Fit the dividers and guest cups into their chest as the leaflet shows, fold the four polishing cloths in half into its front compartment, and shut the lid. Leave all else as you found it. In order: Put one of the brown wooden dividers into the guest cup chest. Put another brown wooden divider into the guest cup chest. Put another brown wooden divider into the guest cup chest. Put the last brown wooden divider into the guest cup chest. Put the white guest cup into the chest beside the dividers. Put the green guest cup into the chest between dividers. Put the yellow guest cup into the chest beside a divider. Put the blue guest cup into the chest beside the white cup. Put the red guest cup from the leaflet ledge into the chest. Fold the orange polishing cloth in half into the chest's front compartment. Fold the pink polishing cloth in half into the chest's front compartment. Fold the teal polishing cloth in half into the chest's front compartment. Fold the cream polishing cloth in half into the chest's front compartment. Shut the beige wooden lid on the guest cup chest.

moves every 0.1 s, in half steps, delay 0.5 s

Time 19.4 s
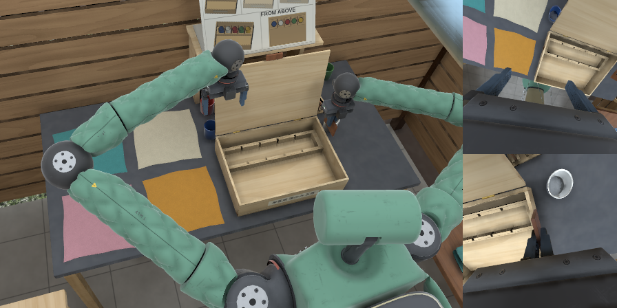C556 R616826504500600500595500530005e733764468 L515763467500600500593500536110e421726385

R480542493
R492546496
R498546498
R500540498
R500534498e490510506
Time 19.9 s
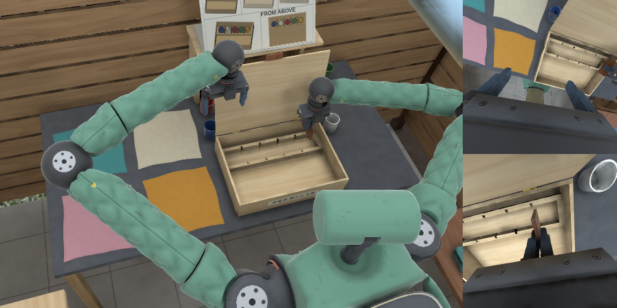C556 R596829500500600500595500530005e719764479 L515762467500600500593500536110e421726385

R500520498e494502504
hold
hold
hold
R500506498
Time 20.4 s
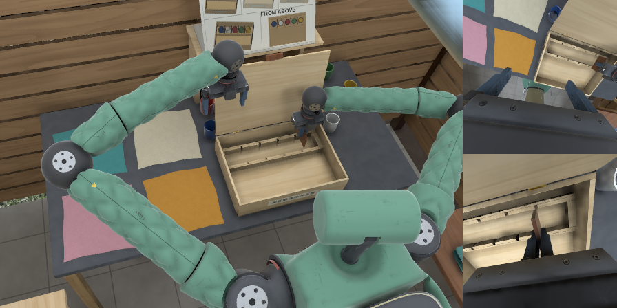C556 R595840500500600500595500530005e718768480 L515762467500600500593500536110e421726385

R498510498
R498512498
R498510498
R500510498
R500510498
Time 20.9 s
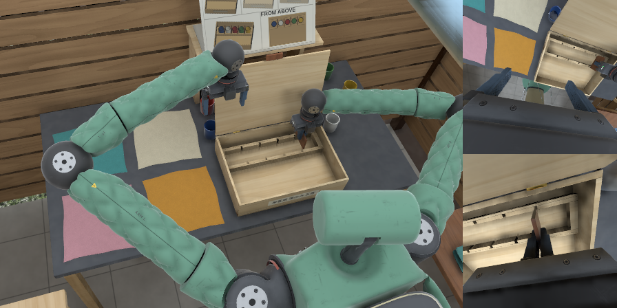C556 R595842500500600500595500530005e718768480 L515762467500600500593500536110e421727385

R500510498
R500510498
R500510498
R500510498
hold
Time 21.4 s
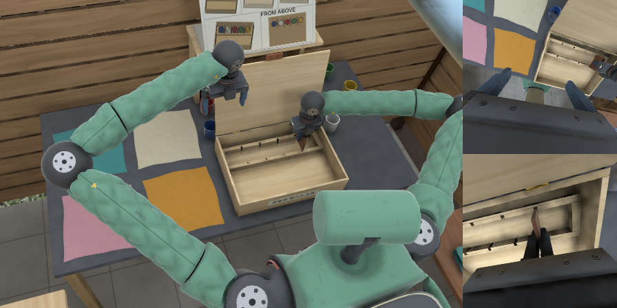C556 R595845500500600500595500530005e717769480 L515762467500600500593500536110e421727385

hold
hold
R500504498
R500508498
R500512498
